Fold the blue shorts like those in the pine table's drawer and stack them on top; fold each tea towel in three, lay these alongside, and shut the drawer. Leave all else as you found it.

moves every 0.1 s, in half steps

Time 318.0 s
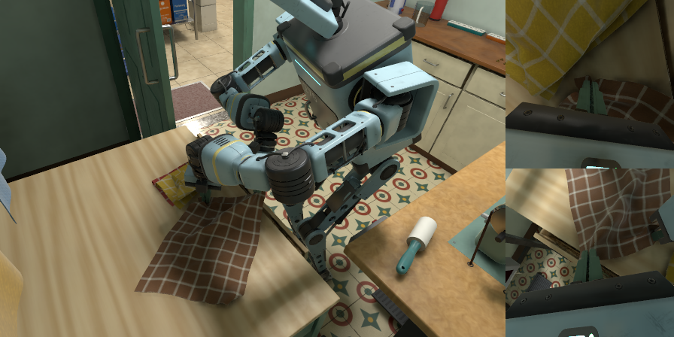C542 R506682427488585448402500522002e478651523 L467700432500600505599501487003e521619381

L504506500
hold
L502508500
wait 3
R500496500502498498500 L503490494500496500500
R500492502504494498500 L503474488500490500500
R500488502506494499500 L502462484500488500495
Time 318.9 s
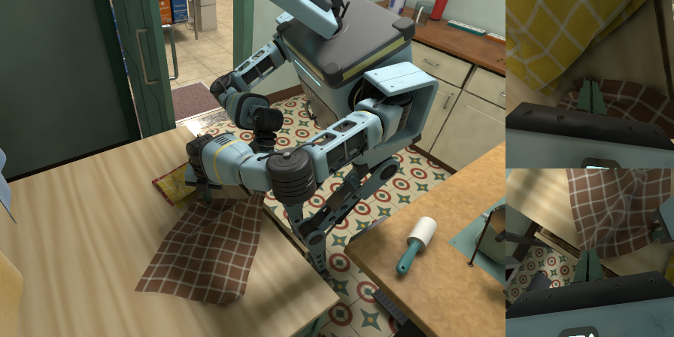C542 R506681427490586449402500520002e477650522 L467697431500600505600501490002e521617379

R500490504506494499500 L502460484500490498500
R500490502506494499500 L502460486500490498500
R500488504506492499500e491480493 L502460484502488500500
R497482510510488503500 L503460476504482500500
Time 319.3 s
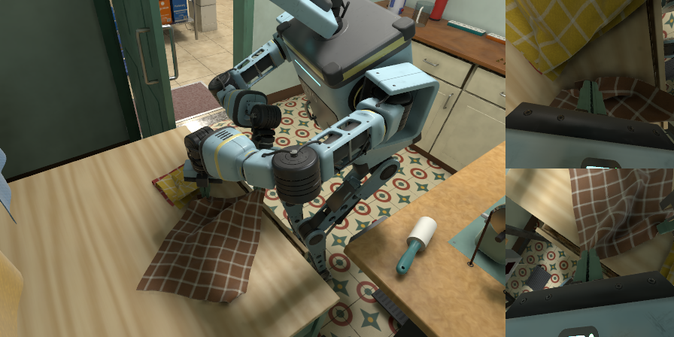C542 R506679428492588453401500516002e476647521 L467690428500600505600500497001e524613376

R494478515513484508500 L504460468506476501500
R492476519515480510500 L502458462506472501500e528476471
R492476519515478510500 L502458462506472501500e529476471
R492476521515480510500 L502460464506472501500e531480471
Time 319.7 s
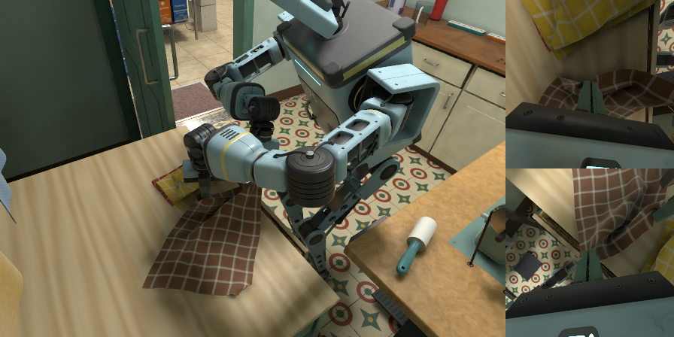C542 R504673432493592461400493501002e472640520 L468679420498600509598501518001e530609370

R492476519515480510500 L504462462506472501500e533484472
R492476519515480510500 L504460462506472501500e535484472
R490476519515480512500 L502458462508472503500e531484475
R490476521515480512500 L502460462508470501500
